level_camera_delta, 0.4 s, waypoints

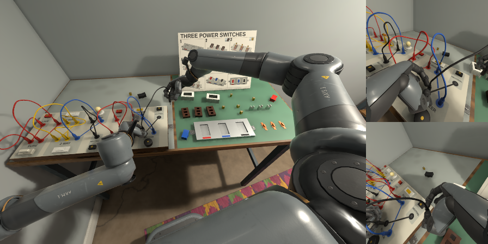R -66 434 502, -42 61 -67, -58 38 72, 0, tips 17 34 107, 25 56 108, 6 45 63, -14 43 57. L -169 466 347, 45 74 50, 82 -13 -56, 0, tips 16 -34 108, 25 -55 109, 6 -45 64, -14 -43 57. Base. Head -20 50. Camera 1336, 0 77 64, 100 0 0

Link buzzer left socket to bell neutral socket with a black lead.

R500500501t501503499i500496497m500500500r500499501 L499505500500500500501t505476485i499520485m500500499r500500500 B499500500
